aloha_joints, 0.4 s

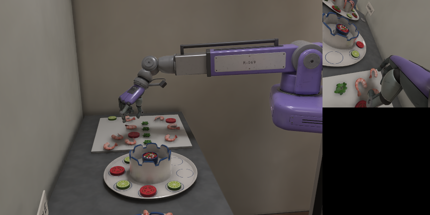R joints -8 86 102 32 -63 -67, 678 190 115, 9 -2 -100, 43 90 2, 35, tips 15 11 112, 15 85 113, 7 36 86, -8 31 78, -18 32 70. Torso joints 703. Base. Camera 244 1231 532, 27 -91 -31, -96 -28 -1
[-0.148, 1.503, 0.102, 0.564, -1.093, -1.170, 0.38, 0.015, 0.011, 0.112, 0.015, 0.085, 0.113, 0.007, 0.036, 0.086, -0.008, 0.031, 0.078, -0.018, 0.032, 0.070, 0.703, 0.000, 0.000, 0.000]

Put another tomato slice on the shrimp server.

[-0.056, 1.407, 0.110, 0.543, -0.985, -1.021, 0.38, 0.015, 0.011, 0.112, 0.015, 0.085, 0.113, 0.007, 0.036, 0.086, -0.009, 0.031, 0.077, -0.018, 0.033, 0.070, 0.703, 0.000, 0.000, 0.000]
